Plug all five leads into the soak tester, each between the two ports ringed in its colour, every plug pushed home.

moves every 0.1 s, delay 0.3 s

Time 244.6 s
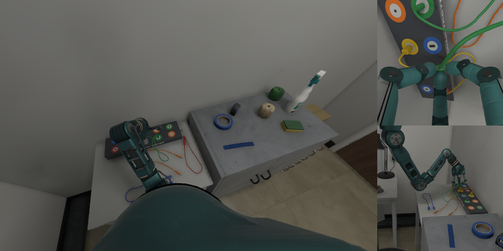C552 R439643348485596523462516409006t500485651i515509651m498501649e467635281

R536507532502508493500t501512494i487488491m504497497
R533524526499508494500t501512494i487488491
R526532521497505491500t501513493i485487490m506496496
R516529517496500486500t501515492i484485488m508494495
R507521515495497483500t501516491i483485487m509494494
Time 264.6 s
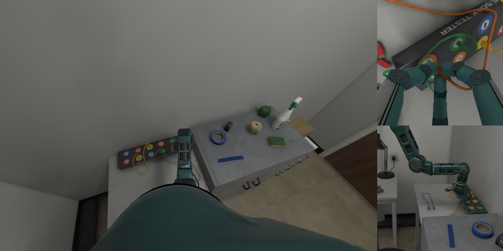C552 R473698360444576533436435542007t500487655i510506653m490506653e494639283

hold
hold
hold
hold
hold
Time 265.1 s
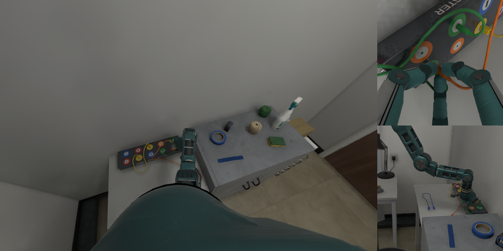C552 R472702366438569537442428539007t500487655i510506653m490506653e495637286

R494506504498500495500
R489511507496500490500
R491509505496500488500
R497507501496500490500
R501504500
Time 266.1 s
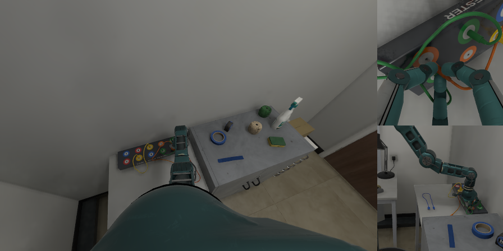C552 R470707367450581532432441543007t500487655i510506653m490506653e490633293

hold
hold
hold
hold
R501501499
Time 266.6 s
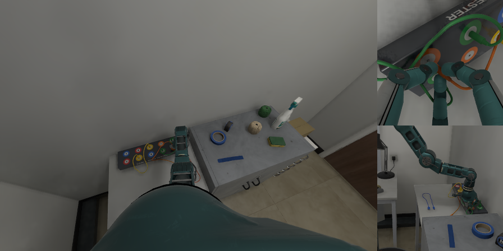C552 R470708367450580532432441543007t500487655i510506653m490506653e490633293

R503502498
R504502497
R505502496
R506503496t500496497
R505505497499500499500t500492498
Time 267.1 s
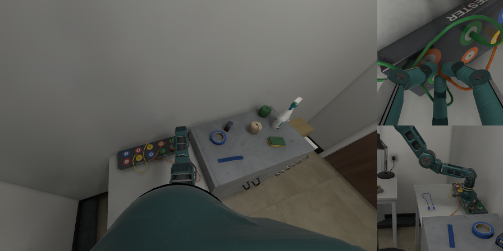C552 R471708367450580532432440542006t500488654i510506653m490506653e491633292

R503508498t500492498
R502509498t500498500
R502510497t500502501
R502512497t500503501
R502513497
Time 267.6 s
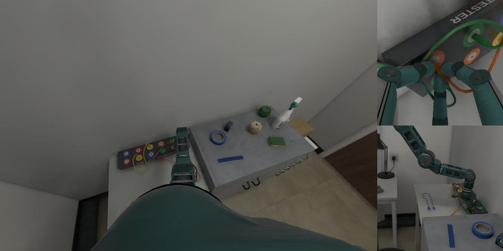C552 R472709367450580533432440542010t500482651i510506653m490506653e491634292

R502513497
hold
hold
R500506498t500499501i488493492m512493492
R500503499t500494500i511506499m490506499
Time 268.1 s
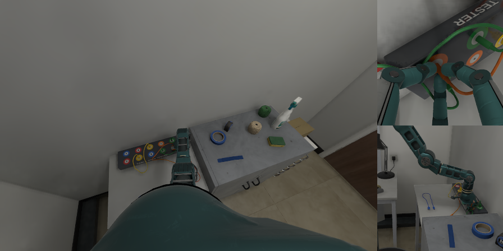C552 R472711367449580533432440542008t500485652i509505653m490506653e491633293

R500501499t500492500i514508499m487507498
R500498500i515509500m487507499
Rt500492502i506504501m494504501
R500498500t500493502i500500501m500500501
R502494500t500501500i496498499m503498499
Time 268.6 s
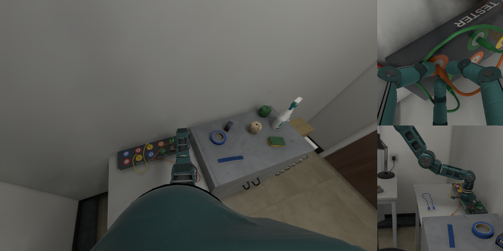C552 R472710365450581532432441543028t500481651i521512652m479512651e491634291

R505489499t500508498i490494496m510494496
R509481496t500514495i485491493m515492493
R511476493500500499500t500510496i489494495m511494495
R514479487500498495500t500491503i506504504m494504504
R516486481499496490500
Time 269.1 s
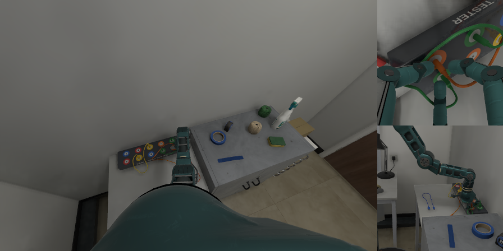C552 R475704364451581532431441543008t500489649i511506648m489506647e492635289

R513498479498495487500
R509508478497494484500t500496501
R505512476497494483500
R502510474497493483500
R502508472497493483500
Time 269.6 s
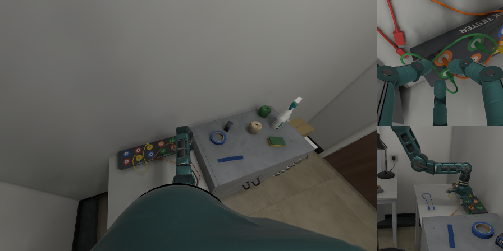C552 R481701355465590526419457539028t500478652i519511652m481511652e491640281

R503507471498493483500
R503507473498493484500
R503508477498494486500
R503513483499496489500
R503517490500497493500
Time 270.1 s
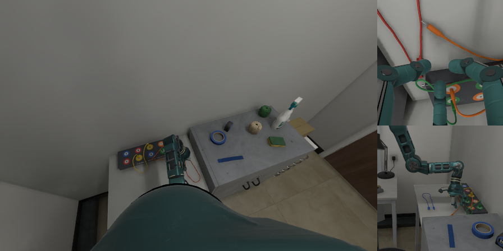C552 R484706340492598519405486529029t500477653i519511653m481511652e487644270

R502512495500498496500
hold
hold
hold
R499504502498506501500
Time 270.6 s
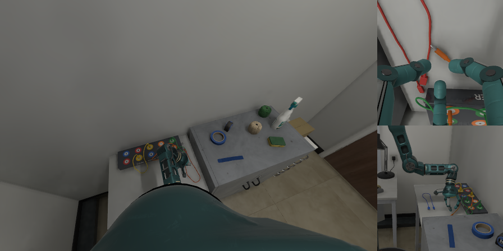C552 R485711335503598518403498524029t500477653i519511653m481511652e486645266

R499509503496511502500
R499510503495512502500
R499509502496511501500
R499507502496509501500
R500507502497507501500
R500508501496505501500
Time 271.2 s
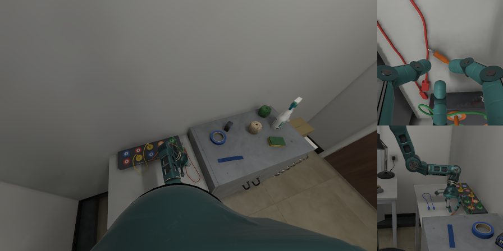C552 R485715335503599512408498538029t500477653i519511653m481511652e484642274

R500510500495502500500
R500510501495500499500
R500509501496500499500
R500508501497500500500
R500506500497500500500
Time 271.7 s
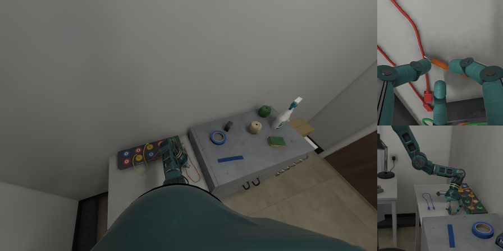C552 R485719336503600504412501547029t500477653i519511653m481511652e483638283

R500505499497500500500
R500504499
hold
R499502500
hold
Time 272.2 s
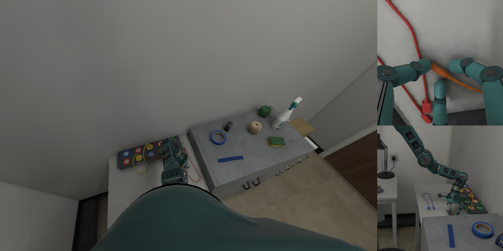C552 R485723336504600498412504547029t500477652i519511653m481511652e481635289

hold
Ri492495500m508496500
hold
Ri491495499m508495499
Ri490494497m510494497
Ri490494496m510494497
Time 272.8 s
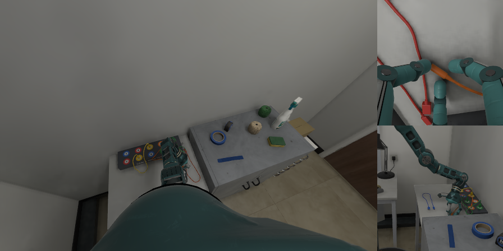C552 R485723336504600498412504547024t500477652i516509653m484509653e481635289

Ri488493495m510494497
Rm511493495
Rt500501500
hold
hold
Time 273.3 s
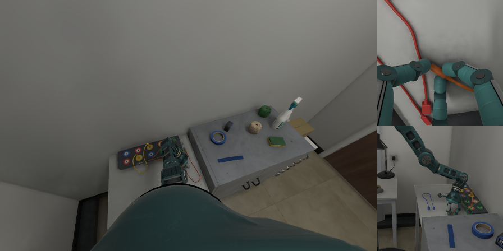C552 R485723336504600498412504547016t500476653i510506653m489506654e481635289

R500500500t500510496i486492492m514492492
R500498500502499501500t500520491i475486482m526485482
R500494500504499501500t500526486i466480471m534480471
R500490499505500500500t500519489i467481471
R500488499505500500500i467481472
R500489498505500501500
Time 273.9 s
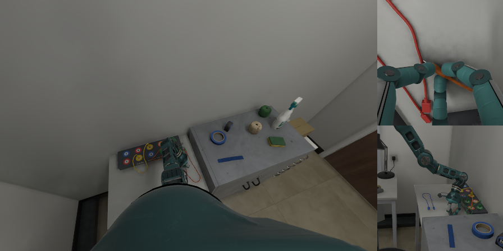C552 R485722336503600501411502546008t500485650i509505653m490506653e482637285

R500493499
hold
hold
hold
Rt500504501
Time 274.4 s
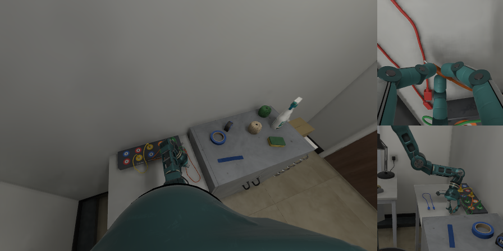C552 R485717336502600507411499546008t500485649i509505653m490506653e484641279

Rt500507502
Rt500510501
Rt500510500
hold
Rt500507497
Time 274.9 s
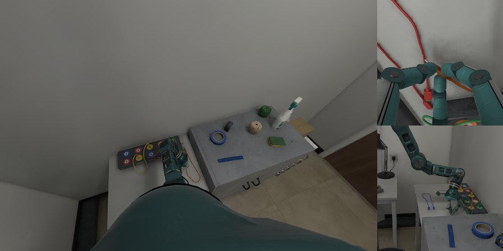C552 R485717336502600507411499546007t500487654i509505653m490506653e484640279

hold
hold
hold
R499494500502502503500
R498488500505503506500
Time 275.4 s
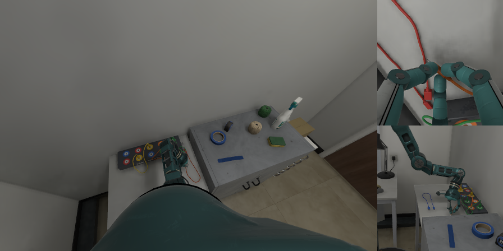C552 R485717336502600507411499546006t500487654i509505653m490506653e484640279

R497483500506505510500
R494479501507506513500
R492476504508506514500
R490474506509506514500
R487472510509507515500
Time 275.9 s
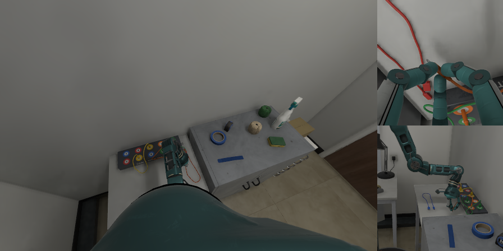C552 R483710337490598516416483552006t500487654i509505653m490506653e487643272

R484471514509507515500
R480472519509507515500
R477475523509507514500
R471483530508506513500
R466492535506504511500
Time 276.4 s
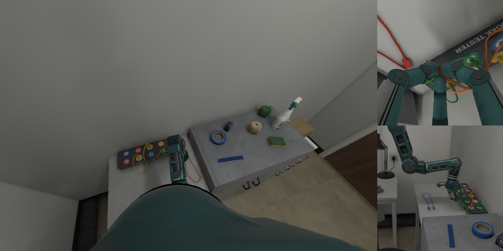C552 R474695343468588535432453556006t500487654i509505653m490506653e490645268

R464497538505503508500
R464500538504503506500
R466504536503502504500
R470508533502501503500
R479519525
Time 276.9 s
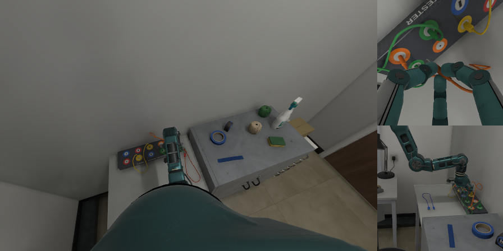C552 R456690362457576548446435554006t500487654i509505653m490506653e485640280

R488528516
R495528507
R498522503
R499512500
hold
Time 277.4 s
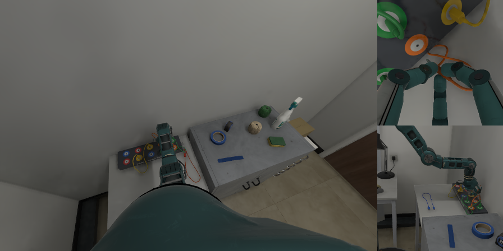C552 R446700374455574550449433554006t500487654i509505653m490506653e480632293

hold
R501500500
R501501501
R499504503499500499500
R498507503498500499500
R499508501498500499500
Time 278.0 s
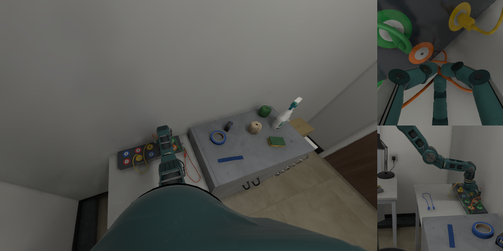C552 R446703375455574550449433554006t500487654i509505653m490506653e479631294

R501507500498500499500
R501505499
R501502500
R501503499
R501503499
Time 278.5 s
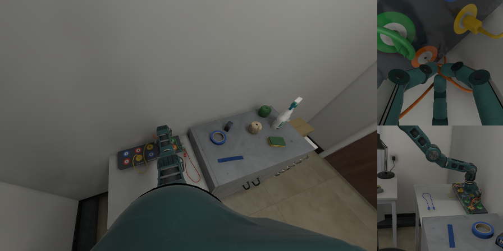C552 R446707375456577547447436556006t500487654i509505653m490506653e478627299

hold
hold
hold
R501502499
R502502498
R504502496
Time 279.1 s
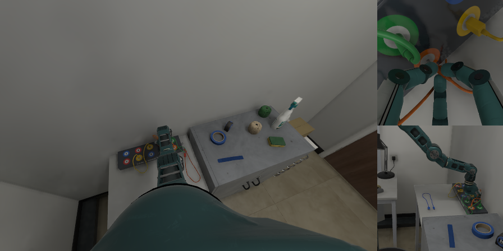C552 R446708375456576547448436556006t500487654i509505653m490506653e478626299

R505503495
R505504495
R504506495t500493498
R503508496t500492498
R502511496t500491498
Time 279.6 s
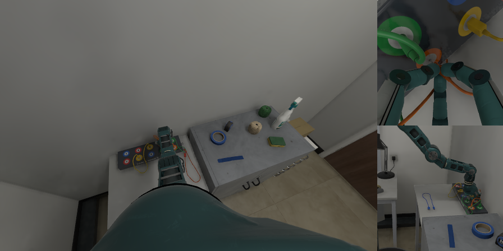C552 R447708374456576548448435555004t500491653i509505653m490506653e479628297

R502511497t500498501
R502513496t500502502i470483477
R502515496i473484479
R502515495
hold
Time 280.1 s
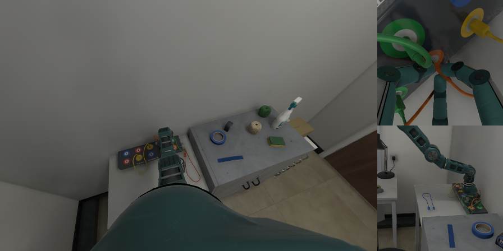C552 R447709376455575549448434554009t500483652i509505653m491505653e479628299

hold
R502514494
R503514493
hold
R502514493
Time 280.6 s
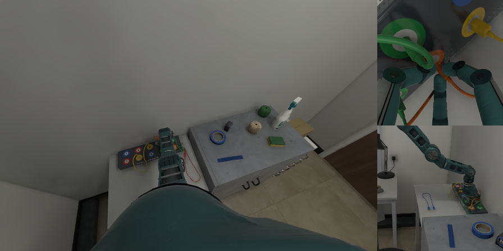C552 R447709376455574550449433554008t500485653i511506653m492505652e479628299

hold
hold
R502513493
R502514492
R501514492
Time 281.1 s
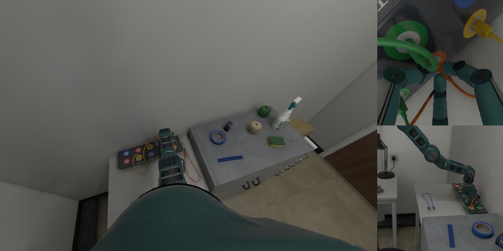C552 R447710375455575549449433554007t500485653i511507653m493504651e479628298

R499511494
R500511495497500498500
hold
R501511495
R502512495t500498501
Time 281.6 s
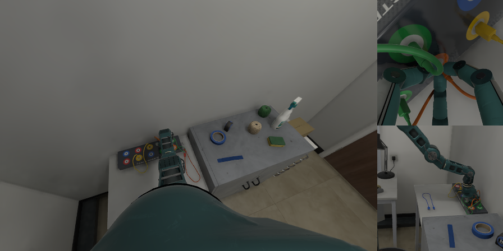C552 R447711374456575549448434555006t500486652i512507653m494504651e478628299

R501512495
hold
R500512494
hold
hold
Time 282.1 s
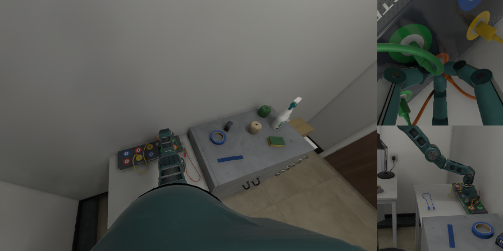C552 R448711375456575549448434555006t500487652i512507653m494504651e479628299

R500508496t500495500i504502499m493504501
R500504497t500492500i507504498m485508502
R499502499t500491501i507504498m484509502
R499497501t500489503
Rt500489504i501501501m499501501
R501499499t500491503i499499501m503498500
R501496499
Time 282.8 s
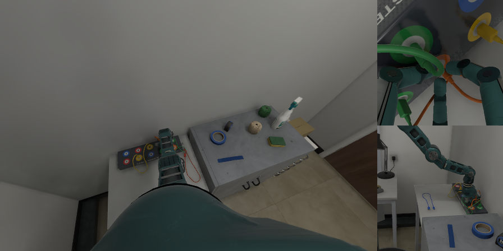C552 R448711373457577547448436556022t500484650i518510651m481511652e479628298

R502492500
R503485499m501499500
R504477497t500503500
R506470492t500505499
R508466488500499499500t500505499
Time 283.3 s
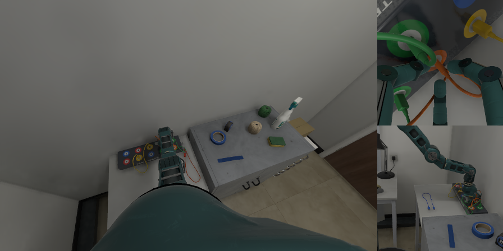C552 R449706373457577547447436556028t500474654i517510652m482510653e480630295

R511469487500495495500
R513475488499491491500
R512483487497489488500
R510491484497488486500
R508498477497487486500
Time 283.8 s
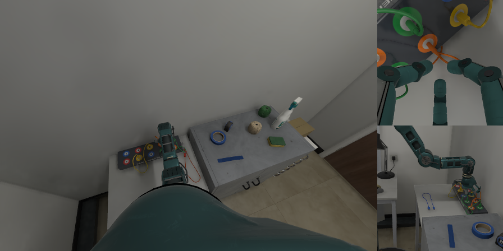C552 R453692368459579545441439554024t500480653i517510652m483510653e482636288

R507504470496487486500
R505509467496488486500
R504514465496488486500
R504518466496487486500
R505519467496487486500
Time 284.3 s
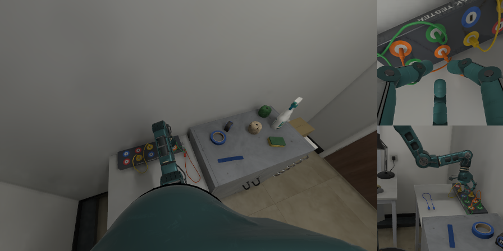C552 R459690354473592530416463539024t500480653i517510652m483510653e480639281

R505518469496487486500
R506518469496488486500
R506518469496487486500
R507517470495487486500
R507515471495487487500
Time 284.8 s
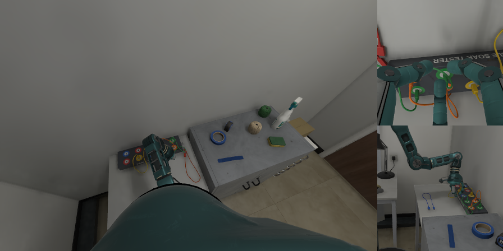C552 R461699337490598519403486521024t500480653i517510652m483510653e480643270

R508515470496487487500
R508515469496487487500
R508514469496487488500
R508512470496487488500
R508511472496488489500
